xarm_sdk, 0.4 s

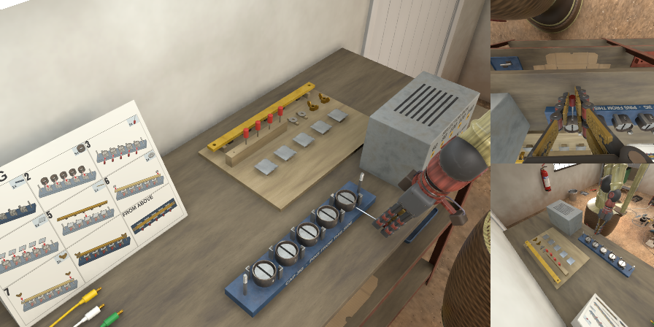R 303 223 892, 36 7 -93, -20 98 0, 12. Base. Camera -99 910 1740, 60 -44 -67, -59 -81 0
arm.set_servo_cartesian([302.7, 223.1, 892.3, -179.9, 21.5, -168.6])
arm.set_gripper_position(78)
base.move(0.0, 0.0, 0.0)

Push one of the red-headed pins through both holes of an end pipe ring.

arm.set_servo_cartesian([311.2, 223.7, 891.8, -179.9, 21.5, -168.6])
arm.set_gripper_position(47)
base.move(0.0, 0.1, 0.0)
